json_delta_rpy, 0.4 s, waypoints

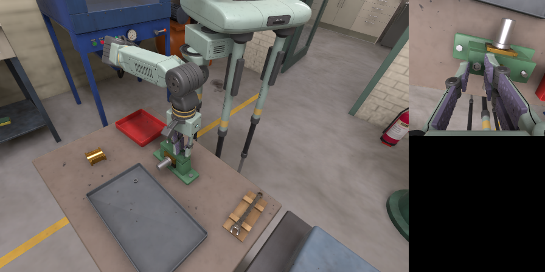R 474 395 118, 0 0 -100, 47 -89 0, 22. Base. Camera 687 808 620, -42 -60 -69, -86 50 8

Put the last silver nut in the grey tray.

{"arm": {"position": {"x": -1.2, "y": 1.8, "z": -3.0}, "rotation": {"roll": -0.4, "pitch": -0.1, "yaw": -55.3}}, "base": {"forward": -0.2, "left": 0.0, "turn_left": 0.0}}
